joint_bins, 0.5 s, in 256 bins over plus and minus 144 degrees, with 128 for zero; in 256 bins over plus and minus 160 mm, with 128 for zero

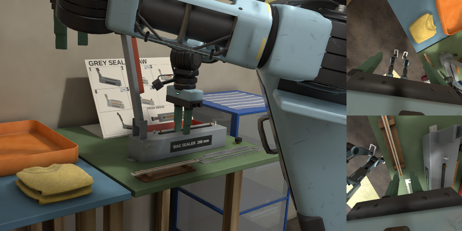R joints -31 106 29 140 79 -68 17, 299 -331 118, 1 0 -100, 71 -71 0, 29. L joints 119 9 -71 76 -85 112 -110, 496 20 379, 0 0 -100, 0 -100 0, 110. Torso joints 462. Base. Camera 177 868 441, 12 -97 -23, -99 -13 4

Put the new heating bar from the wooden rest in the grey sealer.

114 137 130 126 118 136 140 67 128 128 128 128 128 128 128 255 129 128 128 128
